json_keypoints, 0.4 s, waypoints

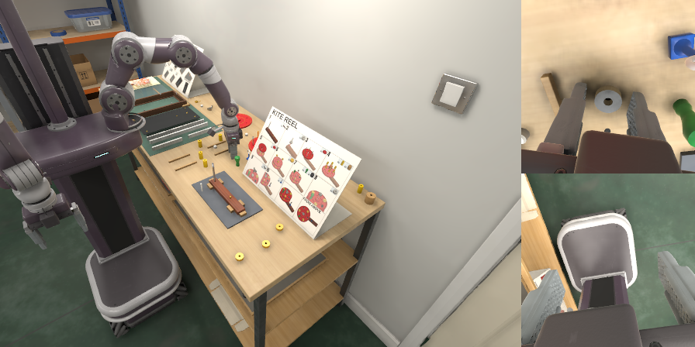R 334 -104 104, 0 0 -100, 0 -100 0, 94. L 166 561 16, 0 0 -100, 94 -34 0, 42. Base. Camera 1078 43 755, -62 46 -64, 59 81 0
{"right": {"points": [334.0, -103.6, 224.3, 333.8, -46.8, 104.2, 333.9, -160.8, 104.4]}, "left": {"points": [166.4, 561.0, 135.7, 195.7, 551.0, 15.6, 137.0, 572.0, 15.7]}, "base": [0.0, 0.0, 0.000]}

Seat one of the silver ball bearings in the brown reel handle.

{"right": {"points": [333.9, -103.8, 224.2, 333.8, -46.9, 104.2, 333.8, -160.9, 104.3]}, "left": {"points": [166.2, 560.9, 135.8, 175.7, 558.0, 15.8, 156.8, 564.8, 15.8]}, "base": [-0.1, 0.1, 0.000]}
